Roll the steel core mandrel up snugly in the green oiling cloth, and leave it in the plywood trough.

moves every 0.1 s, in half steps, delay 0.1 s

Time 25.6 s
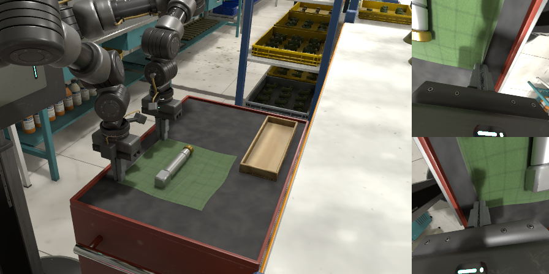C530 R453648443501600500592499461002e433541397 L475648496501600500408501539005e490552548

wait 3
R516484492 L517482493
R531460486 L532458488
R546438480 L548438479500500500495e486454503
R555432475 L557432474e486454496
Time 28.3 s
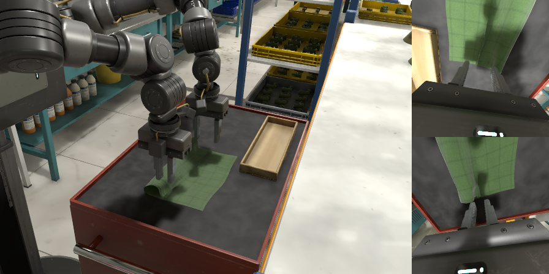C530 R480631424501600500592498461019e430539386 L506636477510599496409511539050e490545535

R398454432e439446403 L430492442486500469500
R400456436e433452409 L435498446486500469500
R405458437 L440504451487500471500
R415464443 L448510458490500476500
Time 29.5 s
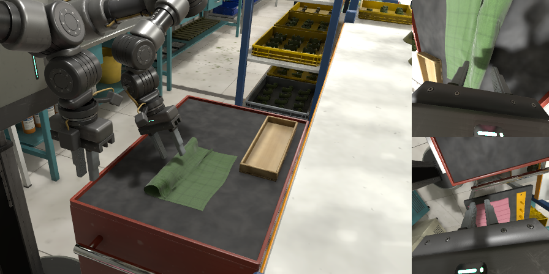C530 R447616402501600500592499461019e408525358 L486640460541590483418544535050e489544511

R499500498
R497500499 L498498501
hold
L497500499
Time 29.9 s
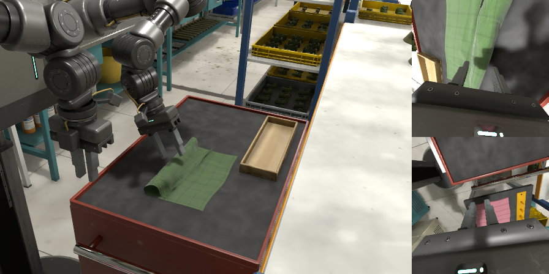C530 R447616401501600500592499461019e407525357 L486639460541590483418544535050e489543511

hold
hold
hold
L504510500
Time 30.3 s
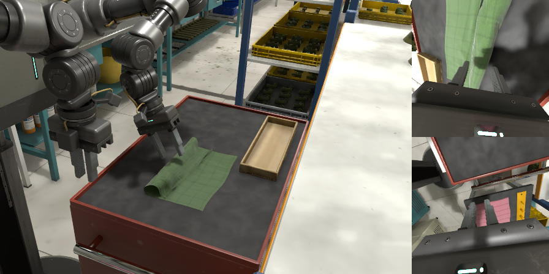C530 R447616401501600500592499461019e407525357 L486639460541590483418544535050e489543510

L509522500501500502500
L511526499
L510520497
L505514497
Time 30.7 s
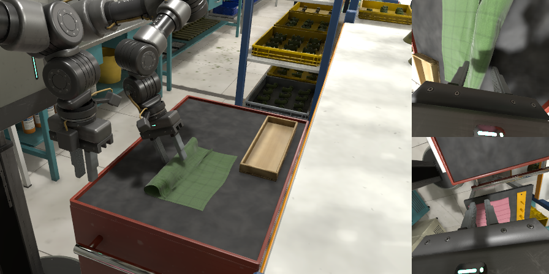C530 R447616401501600500592499461019e407525357 L488644459540590483417543536050e490548511

L504510498498500501460
L502508499498500501460
L500508500500500500460
R502500499 L500508500501500502500
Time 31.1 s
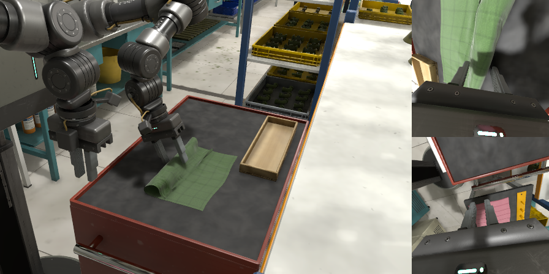C530 R446616401501600500592499461019e407525357 L488645459540590483417543535036e491549511

L500502500504500507464
L493496504510500524500
L486490508520500542500
L479486511525500559500e499490519
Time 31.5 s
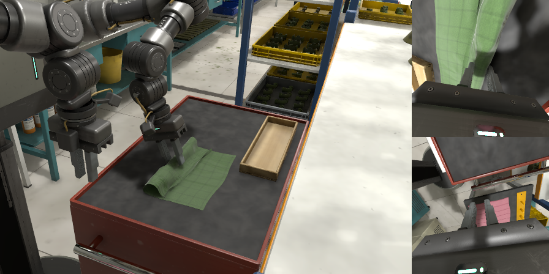C530 R447616401501600500592499461019e407525357 L487645460525596490411527538028e491549515

L474484511528500569500e498494501
L472488511531500574500
L472492508532500578500
L476496506533500575500e486524406
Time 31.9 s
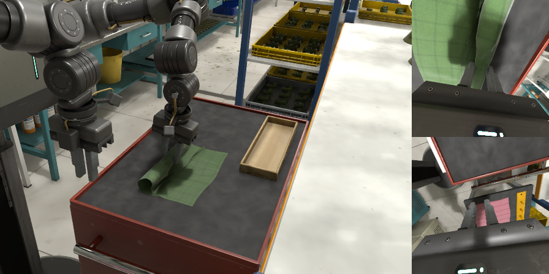C530 R447616401501600500592499461019e407525357 L482644462473596512412471537028e491551510

L484498504530500568500e472522379
L495498498519500544500
L502496495509500520510
L505494497500500500508
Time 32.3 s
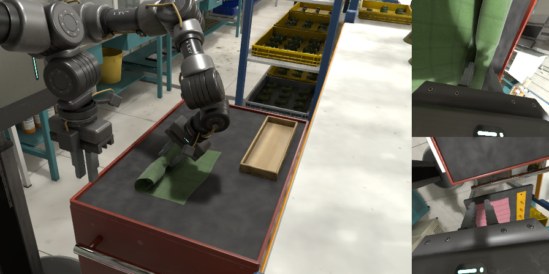C530 R447616401501600500592499461019e407525357 L481644462443579524428438531030e487556491

L509496500495500487518
L512502501486502462500
L514502497476502438517
L511500494464500420500e517454618
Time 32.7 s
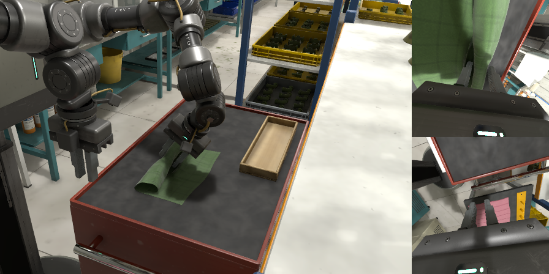C530 R447616401501600500592499461019e407525357 L483644462463591517416459536051e490552504

L504502495459500411500
L501502497460500408497
L503504496463500413500
L502504495469500433460
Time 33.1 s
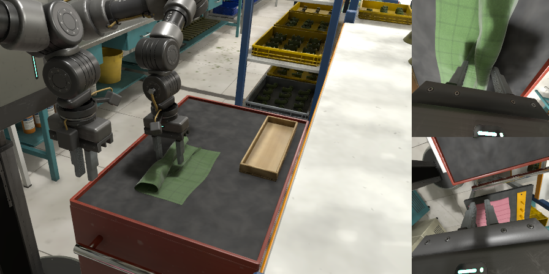C530 R446615401501600500592499461019e407525357 L484645461525596491411526538051e490546513

L502504495481500465460
L503504496493500488464
L503504501500500500500
L499502503509500518500
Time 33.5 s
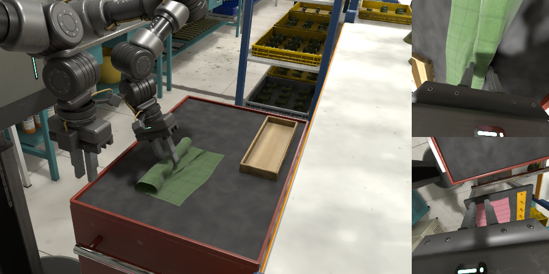C530 R447616401501600500592499461019e407525357 L484645461539590483417543535028e490546508

L496498505523500547500
L492494506533500575500
L486494508538500593500
L486492508539500595500
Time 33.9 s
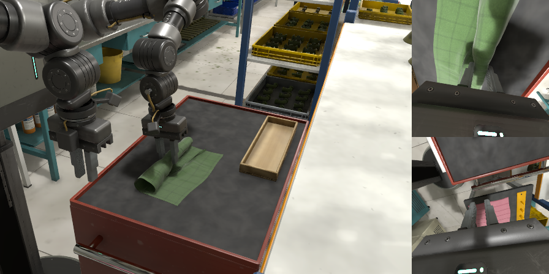C530 R447616401501600500592499461019e407525357 L482645462495600503408494539028e491548515

L485494506538500588500
L487494500534500577500
L493496495523500551500
L501494493510498522510e478508433
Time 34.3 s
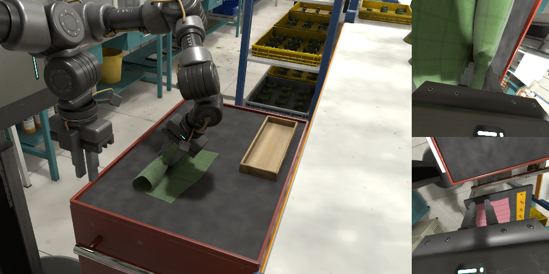C530 R447616401501600500592499461019e407525357 L480645463447582523425442532028e490555500

L507494496501500502508
L509494500495500487520
L512498501485500463500
L514504497474500439512e526462617
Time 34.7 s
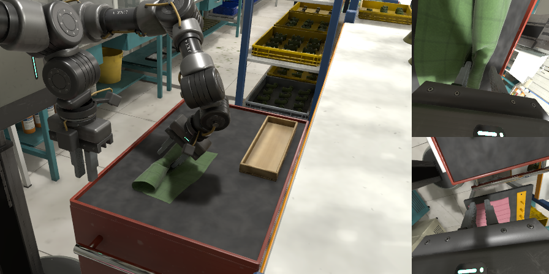C530 R446616401501600500592499461019e407525357 L482644462452585521422447533048e489554498

L513506495466500419500
L507504496461500410500
L501500497458500409497
L500502496460500412500
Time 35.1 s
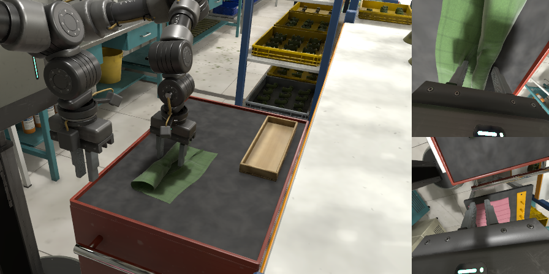C530 R447616401501600500592499461019e407525357 L484645462501600501408501539053e491548513

L500502496468500431500e491496448
L501502493483502464500
L503500496
hold
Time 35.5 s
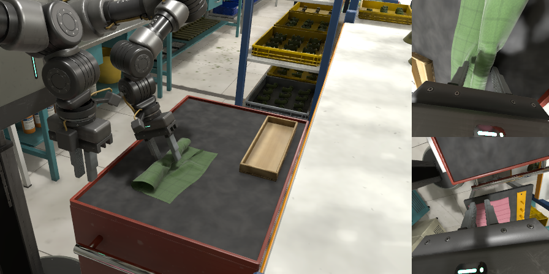C530 R446616401501600500592499461019e407525357 L483645461539590483417543536050e490546508

L504502503500500500500
hold
hold
hold
L494506506500500500460
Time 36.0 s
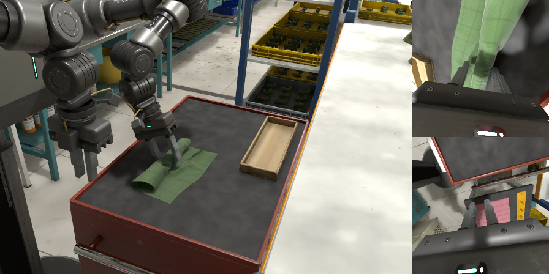C530 R446616401501600500592499461019e407525357 L483645461539590483417543535050e490546509

L488508507500500500460
L488508507503500501460
L494504506505500509460
L494498506516500534490
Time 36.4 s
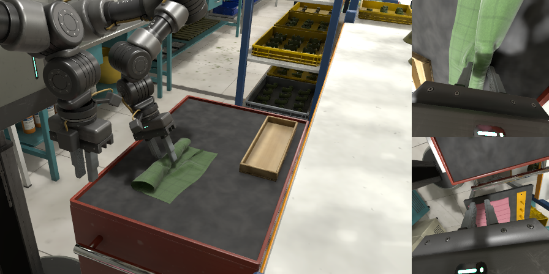C530 R447616401501600500592499461019e407525357 L482646462539590483417543535030e490547507

L492496506529500564490
L488494507538500588490
L483494507542500600500
L482496505541500598500
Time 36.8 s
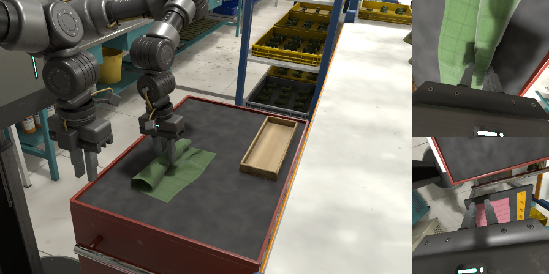C530 R447616401501600499592499461019e407525357 L480644463494600504408493539028e491549514

L483498502536500589500
L489498497524498562500
L497498495512498530510e480516429
L504496495503500505508
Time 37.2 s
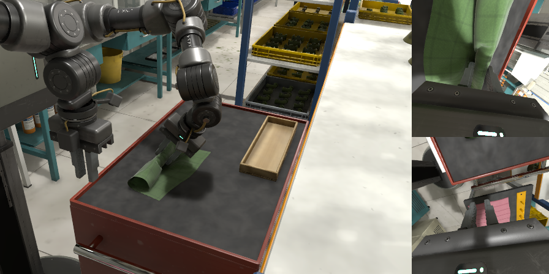C530 R447616401501600500592499461019e407525357 L478644463444579523427439531028e489557495

L510496497497500490520e498478508
L512500498486502465500e513466563
L514502497473502437517e521458607
L513506495463500413500e516458616
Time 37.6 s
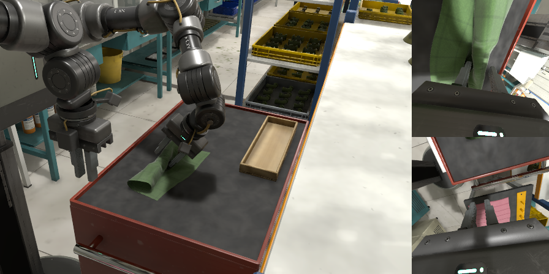C530 R446616401501600500592499461019e407525357 L480644463456588520420452535052e490551505

L507504496458498404500e504460584
L503502496457500407497
L502502495462500412500
L501504493469500433460
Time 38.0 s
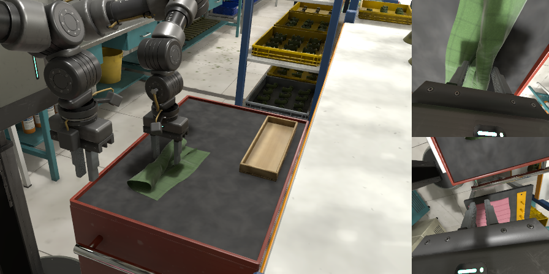C530 R447616401501600499592499461019e407525357 L481645463510599497408511539053e490546515

L501504493484502466460
L504504498495500491463
L504504503501500502500
L500502504510500522500
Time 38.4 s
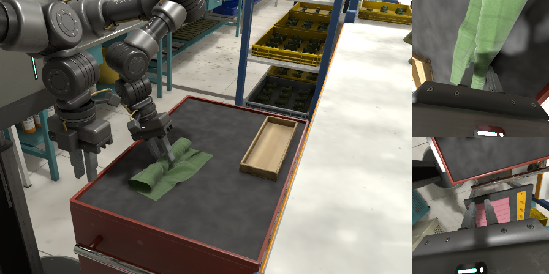C530 R446616401501600500592499461019e407525357 L481646462540590483417543535028e489546506

L494498506525500550500
L492494506534500577500
L488494507541500594500
L485494506541500598500
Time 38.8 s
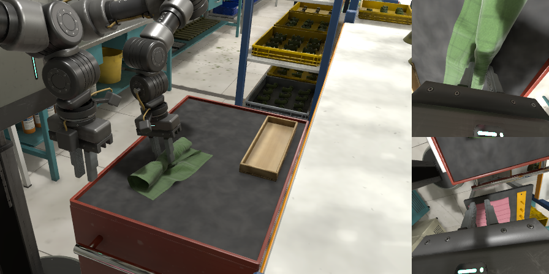C530 R446616401501600500592499461019e407525357 L480645463511599497409512539028e491547515

L484494504539500595500
L487494500532500578500
L495496496520498546500e478520408
L502494495507498517510
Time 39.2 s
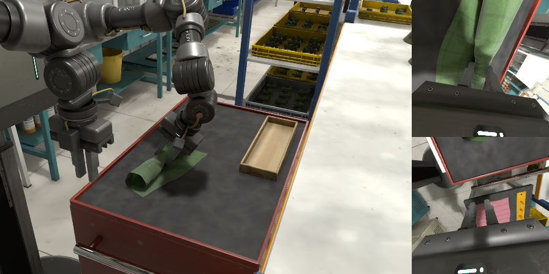C530 R447616401501600500592499461019e407525357 L478645464446581523426441532028e489556496

L507494496498500496508
L511498499491502480515
L515504499481502451500
L514504497469500426517
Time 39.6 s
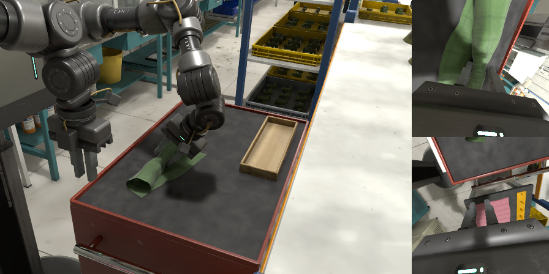C530 R446616401501600500592499461019e407525357 L479644463451584522422446533036e490553502

L509502495460500408500e509454602
L503500496458500404497
L500502496458500409500
L502504495465500421500
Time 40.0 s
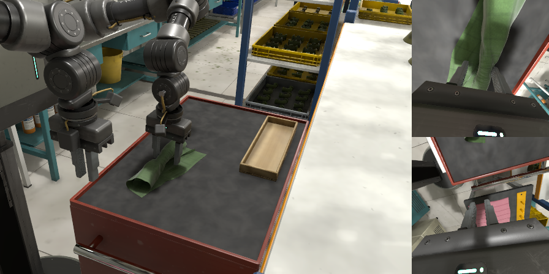C530 R447616401501600500592499461019e407525357 L481645463503600500408503539053e491547515

L502504495475500450500
hold
hold
hold
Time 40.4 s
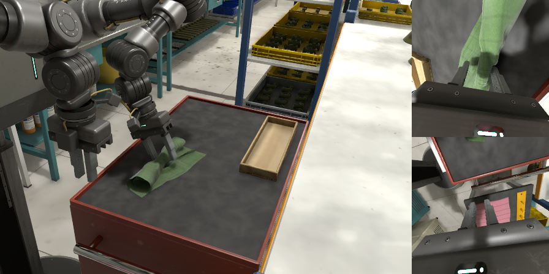C530 R446616401501600500592499461019e407525357 L480645462539590483417543535050e489546507

hold
hold
L494506506502500499460
L485508510502500499460
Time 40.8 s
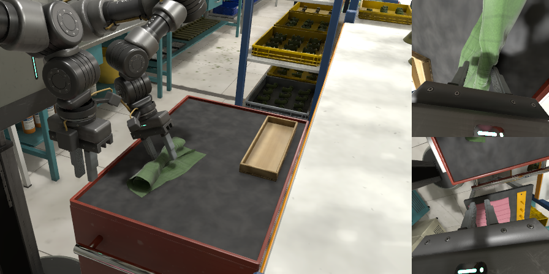C530 R446616401501600500592499461019e407525357 L481645462539590483417543535050e489546507

L484508508503500501460
L492506506505500509460
L496500505517500536500e510494556
L492496506530500565500
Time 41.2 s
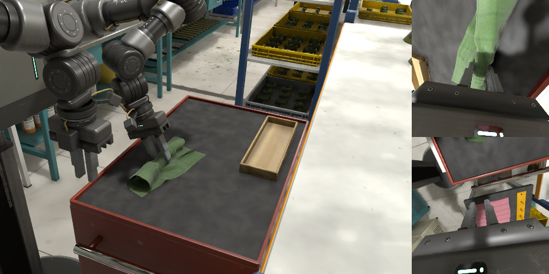C530 R446616401501600500592499461019e407525357 L478646463536592485415539536029e490546509

L488494507538500588500e516520555
L483492507540500601500
L483494507541500598500
L483496502536500589500
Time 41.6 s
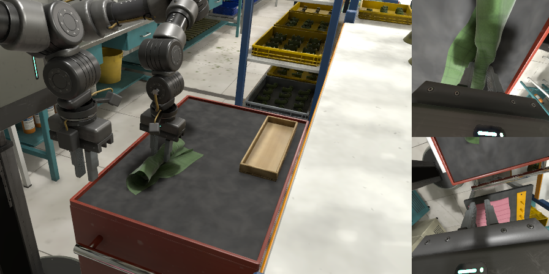C530 R447616401501600499592499461019e407525357 L476645465484598508409482538029e492549515

L491496496524500558500e484528406
L499496494512500527510e484506436
L505494497502500504507
L509494500496500488519
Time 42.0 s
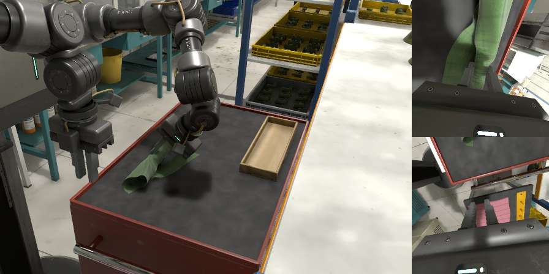C530 R447616401501600500592499461019e407525357 L475644464443578524428438531034e489555498

L513504500486500460500
L516504496473502433515e513458597
L512506496463500413500
L505502497459500406497
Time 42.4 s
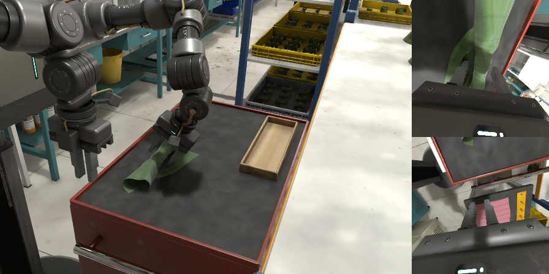C530 R447616401501600500592499461019e407525357 L478645464471595514413468537054e491549512

L501502497457500407495
L503504496460500412460
L502504495471500436460e484494418
L502504492486502469466
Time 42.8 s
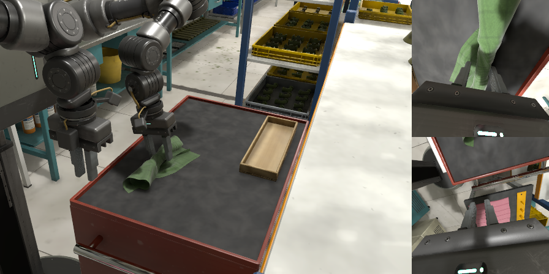C530 R446615401501600499592499461019e407525357 L478645464527596490412529537035e490546512

hold
L504506498502500504500
L501504502510498524500
L496500505524498553500
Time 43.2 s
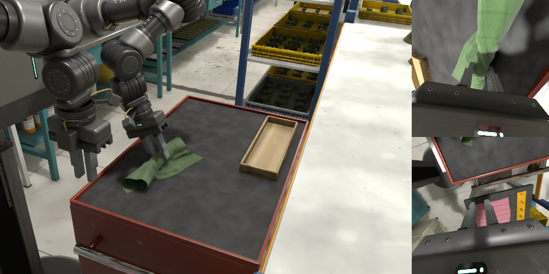C530 R446616401501600500592499461019e407525357 L478645463539591484417542536029e488545505

L492498506535500579500
L488494507539500595500
L483494507539500599500
L482496505539500595500
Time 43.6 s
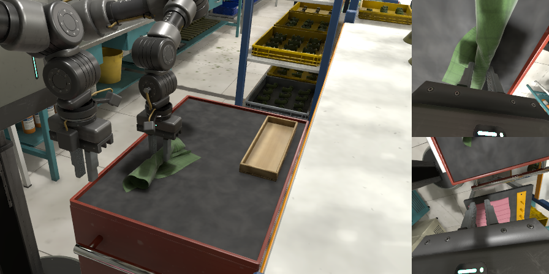C530 R447616401501600500592499461019e407525357 L476645465493600505408491539029e491548515

L487498500531500574500
L494498494516498543500
L502498495506500515510e489502463
L508496498498500496507
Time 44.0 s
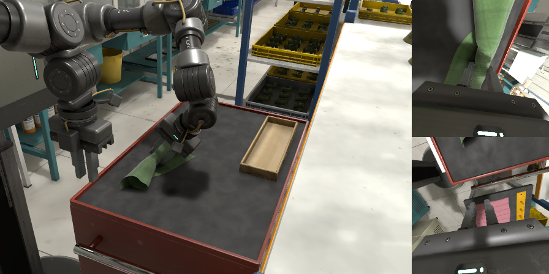C530 R447616401501600500592499461019e407525357 L474644465444579524427439531029e490556500

L512496498490500476519
L514502497479500448500
L513502495468500422517e512460598
L509502495460500408500e503454582
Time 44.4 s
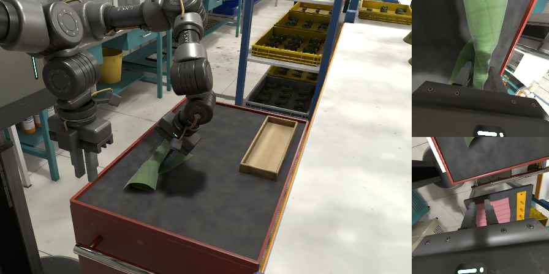C530 R447616401501600500592499461019e407525357 L477644464464592517415460536053e491551511

L503502496458500404497e496464534
L501504497461500410500
L502504495465500421500
L503502494477502453500
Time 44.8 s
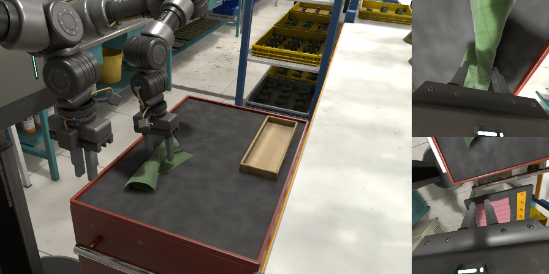C530 R446615401501600500592499461019e407525357 L477645464527596490412528537050e489546508

L502500495
hold
hold
L503504501500500500500
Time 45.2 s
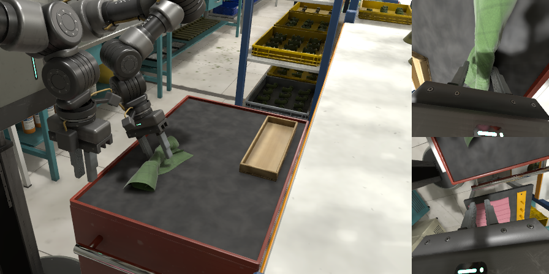C530 R446616401501600500592499461019e407525357 L477645463539590483417543535050e488546505

hold
hold
hold
L497506504500500500460
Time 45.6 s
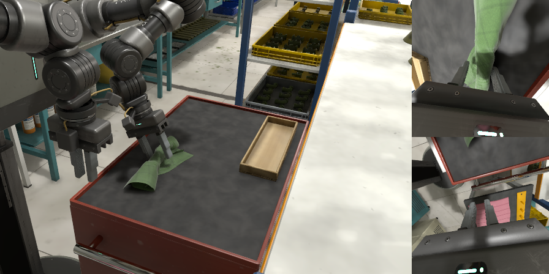C530 R446616401501600500592499461019e407525357 L477645463539590483417543536050e489546505

L492508506500500500460
L491510505501500502460
L498504501505498509462
L496500505519498535500e511492560
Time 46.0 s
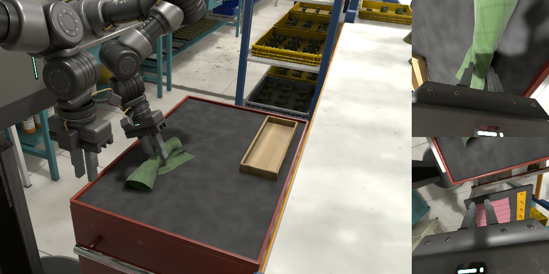C530 R446616401501600500592499461019e407525357 L476646464538591484416541535029e489547505

L492496506530500565500
L488494507537502587500
L485492506539502595500
L482492505540500596500
